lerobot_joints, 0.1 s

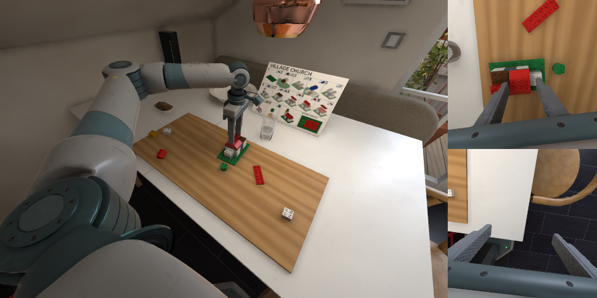R joints 136 60 -106 125 -58 98 -116, 420 -311 331, 0 0 -100, 0 -100 0, 128. L joints 95 57 -94 103 92 -89 -35, 592 368 113, 0 0 -100, -98 -18 0, 57. Torso joints 596. Base. Head 38 43. Camera 120 51 576, 57 45 -69, 62 -78 0
{"right_j1.pos": 136.1, "right_j2.pos": 60.0, "right_j3.pos": -105.8, "right_j4.pos": 124.6, "right_j5.pos": -57.7, "right_j6.pos": 97.7, "right_j7.pos": -116.4, "right_grip.pos": 100, "left_j1.pos": 94.6, "left_j2.pos": 57.4, "left_j3.pos": -94.4, "left_j4.pos": 102.7, "left_j5.pos": 92.0, "left_j6.pos": -88.9, "left_j7.pos": -34.6, "left_grip.pos": 44, "t1.pos": 595.7, "forward.pos": 0.0, "left.pos": 0.0, "turn_left.pos": 0.0, "pan.pos": 38.4, "tilt.pos": 43.2}

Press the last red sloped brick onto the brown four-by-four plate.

{"right_j1.pos": 136.1, "right_j2.pos": 60.0, "right_j3.pos": -105.8, "right_j4.pos": 124.6, "right_j5.pos": -57.7, "right_j6.pos": 97.7, "right_j7.pos": -116.4, "right_grip.pos": 100, "left_j1.pos": 96.3, "left_j2.pos": 63.9, "left_j3.pos": -93.6, "left_j4.pos": 106.6, "left_j5.pos": 93.1, "left_j6.pos": -91.2, "left_j7.pos": -20.6, "left_grip.pos": 44, "t1.pos": 595.6, "forward.pos": -0.1, "left.pos": 0.0, "turn_left.pos": 0.0, "pan.pos": 38.4, "tilt.pos": 43.2}
